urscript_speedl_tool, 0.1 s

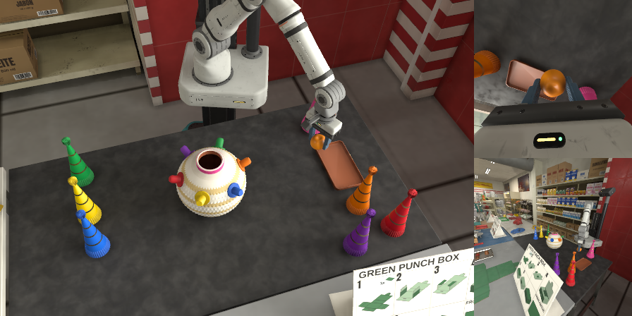R 290 1154 958, 1 100 1, -71 0 70, 49. Base. Camera 1290, 1 79 61, 100 -1 0

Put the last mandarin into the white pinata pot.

speedl(in_tool([0.198, 0.071, -0.107, -0.01, 0.02, 0.03]), a=5)
rq_move(152)
set_base([0.000, 0.000, 0.00])
